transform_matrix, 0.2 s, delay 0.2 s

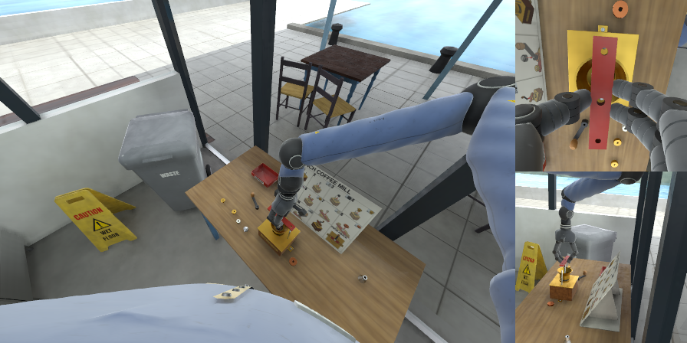R 494 25 221, 0 1 -100, -87 49 1, 19, tips 0 -22 175, 15 20 178, -15 20 178. Camera 131 18 946, 61 19 -77, 29 -96 0
matrix: -0.486 -0.874 -0.003 0.494 -0.874 0.486 0.014 0.025 -0.011 0.009 -1.000 0.221; gripper: 0.019; thumb: 0.000 -0.022 0.175; index: 0.015 0.020 0.178; middle: -0.015 0.020 0.178

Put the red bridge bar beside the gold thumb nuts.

matrix: -0.485 -0.874 -0.005 0.515 -0.874 0.485 0.011 0.100 -0.008 0.010 -1.000 0.245; gripper: 0.005; thumb: 0.000 -0.013 0.172; index: 0.015 0.013 0.175; middle: -0.015 0.011 0.174
